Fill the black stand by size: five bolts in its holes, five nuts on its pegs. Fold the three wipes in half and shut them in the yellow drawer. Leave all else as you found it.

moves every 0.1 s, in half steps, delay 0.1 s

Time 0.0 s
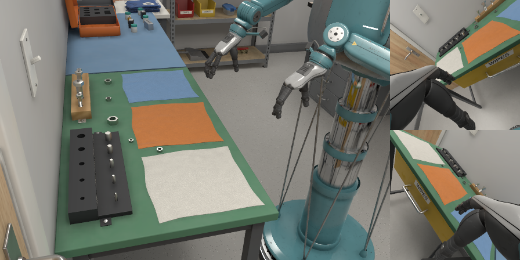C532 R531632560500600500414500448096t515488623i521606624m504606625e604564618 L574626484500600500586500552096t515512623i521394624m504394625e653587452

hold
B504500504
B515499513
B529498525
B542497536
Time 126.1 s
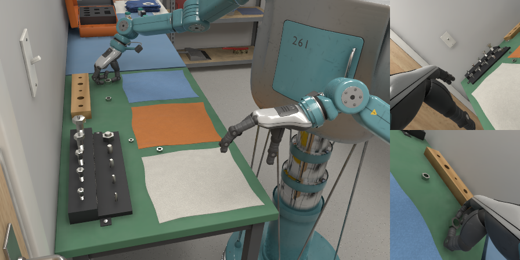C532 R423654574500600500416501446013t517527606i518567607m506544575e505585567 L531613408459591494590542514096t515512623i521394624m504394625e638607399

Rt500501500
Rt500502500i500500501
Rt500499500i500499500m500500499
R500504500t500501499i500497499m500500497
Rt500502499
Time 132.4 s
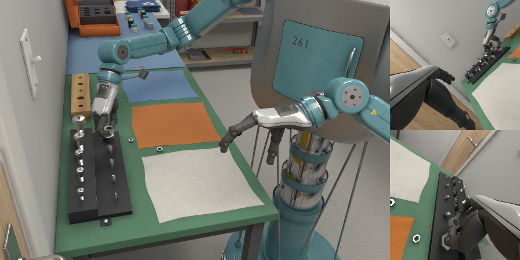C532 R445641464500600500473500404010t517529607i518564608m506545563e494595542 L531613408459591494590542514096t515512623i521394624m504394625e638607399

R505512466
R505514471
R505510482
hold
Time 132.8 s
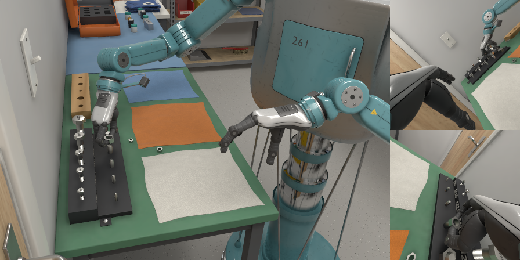C532 R446644457500600500473500404010t517529607i518564608m506545563e494597537 L531613408459591494590542514096t515512623i521394624m504394625e638607399

R500500500
hold
hold
R499500502
R497502501
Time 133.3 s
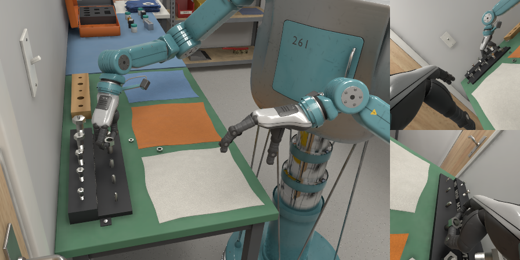C532 R446644457500600500473500404010t517529607i518564608m506545563e494597537 L531613408459591494590542514096t515512623i521394624m504394625e638607399

R497504501
R498504499
R500504500
R500504500
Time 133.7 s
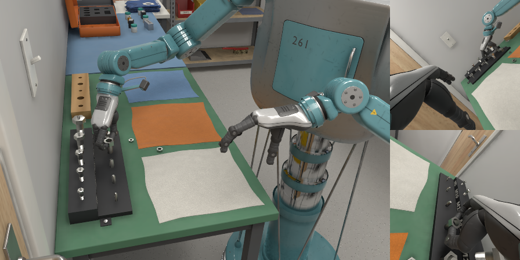C532 R445645457500600500473500404010t517529607i518564608m506545563e494597537 L531613408459591494590542514096t515512623i521394624m504394625e638607399

R500506500
R500506500
R500506500
R500506500
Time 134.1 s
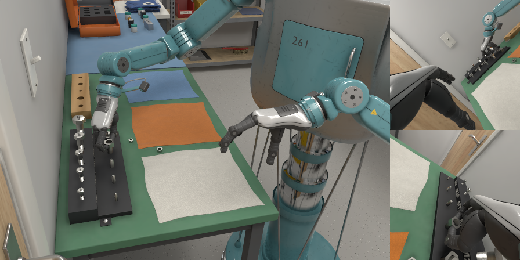C532 R445646457500600500473500404010t517529607i518564608m506545563e494597537 L531613408459591494590542514096t515512623i521394624m504394625e638607399

R500508500
R500508500
R500508500
R500508500
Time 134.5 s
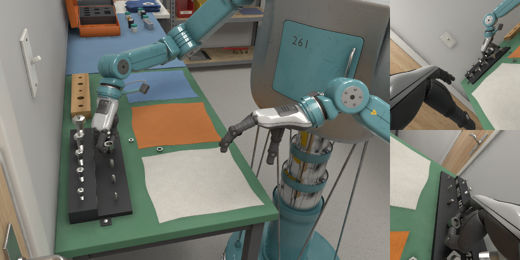C532 R445647457500600500473500404010t517529607i518564608m506545563e495598536 L531613408459591494590542514096t515512623i521394624m504394625e638607399

R500508500
R500508500
R500508500
R500508500
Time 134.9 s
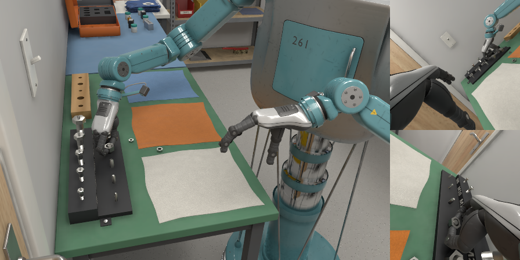C532 R445649457500600500473500404010t517529607i518564608m506545563e495598536 L531613408459591494590542514096t515512623i521394624m504394625e638607399

R500508500
R500506500
R500504500
hold
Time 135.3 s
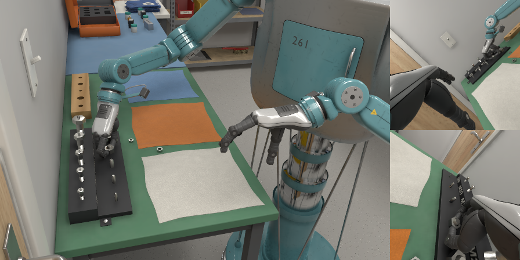C532 R445651457500600500473500404010t517529607i518564608m506545563e495599536 L531613408459591494590542514096t515512623i521394624m504394625e638607399

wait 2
Rt500502499i500497499
Rt500499500i500499500
Ri500501500
Rt500498500i500502500
